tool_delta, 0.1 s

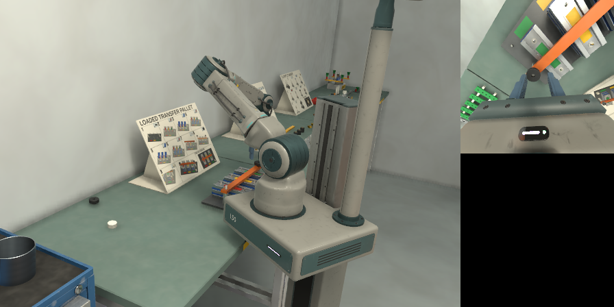R 149 570 1624, 0 100 -1, -93 0 -38, 43. Base. Camera 691, 2 33 94, 100 -7 0

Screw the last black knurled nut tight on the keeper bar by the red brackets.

R512545481500500485522 B500500500
